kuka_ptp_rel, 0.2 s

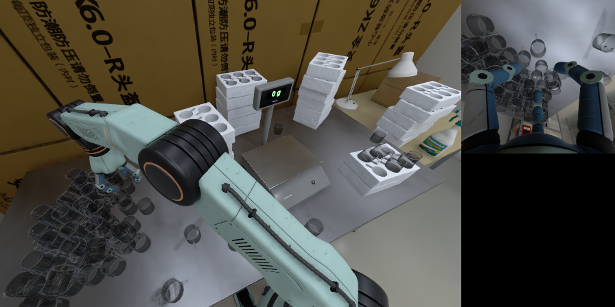R joints -38 44 53 -6 77 -146, 497 392 1012, 0 -1 -100, -100 -10 0, 62, tips 0 -39 146, 34 19 147, -34 19 146. Torso joints 257. Base. Head -22 47. Camera 46 179 1506, 63 -26 -73, -38 -93 0

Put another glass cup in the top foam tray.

PTP_REL {A1 0.28, A2 0.10, A3 3.14, A4 -0.04, A5 -3.33, A6 0.05}
GRIP(62.2)
SET_base({forward 0.2, left 0.3, turn_left 0.00})
